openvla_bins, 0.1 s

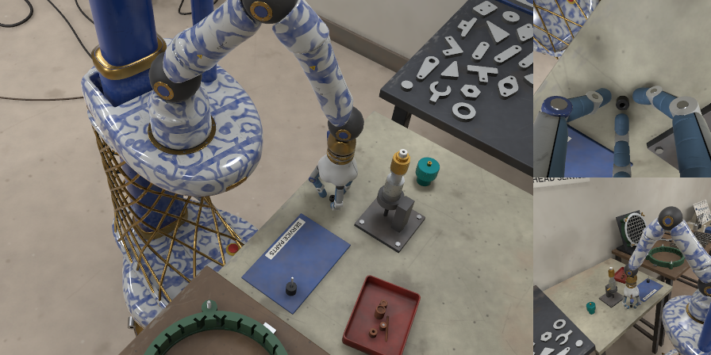R 157 44 1504, -2 62 78, 91 33 -23, 30, tips 0 -23 146, 20 11 146, -20 11 146. Base. Camera 1213, 2 -62 -78

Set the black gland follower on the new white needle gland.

128 128 128 128 128 128 38 128 130 128 126 127 128 130 127 128 128 128 128
